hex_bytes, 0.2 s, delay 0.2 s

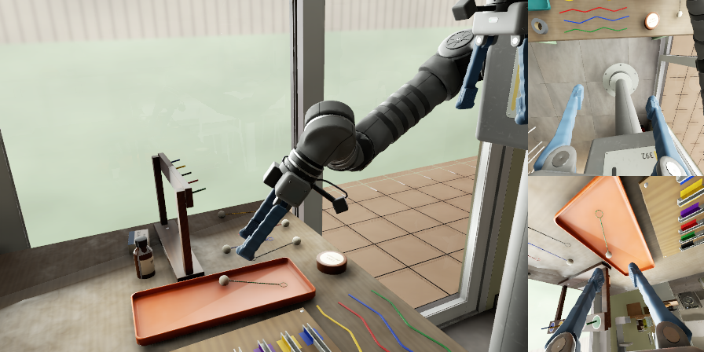R -41 359 660, -58 82 2, -3 0 -100, 50. L 378 133 672, 0 100 0, -22 0 98, 124. Camera 470, -1 33 94, 100 4 0

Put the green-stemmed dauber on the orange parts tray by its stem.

7F88067F6800800800996800800800800800800000
